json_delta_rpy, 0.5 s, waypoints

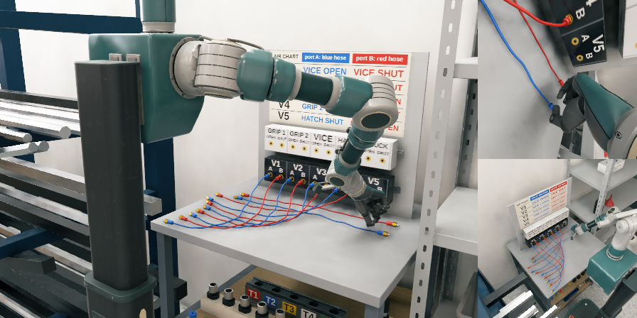R 595 -329 27, 0 -48 -88, 100 2 -1, 6, tips 17 32 107, 18 63 108, 6 43 74, -10 40 66, -21 39 60. Base. Camera -651 -737 562, 78 57 -26, 59 -81 0

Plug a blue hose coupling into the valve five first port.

{"arm": {"position": {"x": 0.0, "y": -8.4, "z": -26.3}, "rotation": {"roll": 0.0, "pitch": -0.1, "yaw": 0.0}, "thumb": {"thumb_x": -0.1, "thumb_y": -0.6, "thumb_z": 0.0}, "index": {"index_x": -0.4, "index_y": -0.7, "index_z": -0.3}, "middle": {"middle_x": -0.1, "middle_y": 0.2, "middle_z": 0.3}, "ring": {"ring_x": -0.1, "ring_y": 0.1, "ring_z": -0.5}, "little": {"little_x": 0.0, "little_y": 0.5, "little_z": -0.4}}, "base": {"forward": 0.1, "left": 0.0, "turn_left": 0.0}}
